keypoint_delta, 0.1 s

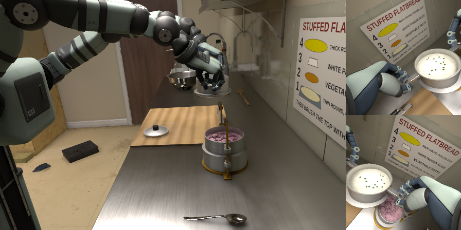R 90 174 684, 7 93 37, 98 1 -20, 10, tips 13 29 104, 20 51 105, 5 51 105, -8 36 47. L 125 174 851, -7 93 -36, -98 0 20, 10, tips 12 -28 104, 19 -50 105, 4 -50 105, -8 -37 47. Base. Camera 418, -3 35 94, 100 9 0

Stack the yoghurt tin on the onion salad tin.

R499499501509500497490500501t502516494i499491497m500493497r500500500 L499499502509500496490500500t501483494i498510496m500507497r500500500 B496473479
